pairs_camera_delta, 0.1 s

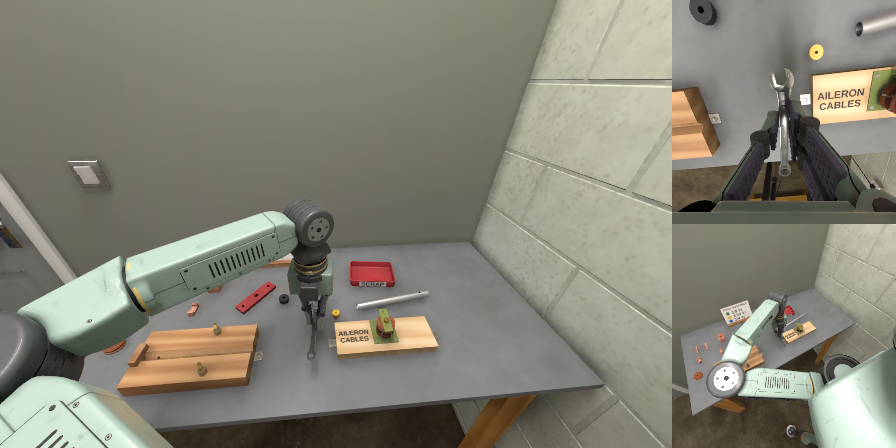R -48 207 541, 0 86 51, 100 1 -3, 11. Base. Camera 549, 0 -86 -51

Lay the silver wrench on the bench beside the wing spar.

position x=-23 y=+29 z=+26 rotation rx=+0.0 ry=-3.4 rz=-2.1 grip=-11
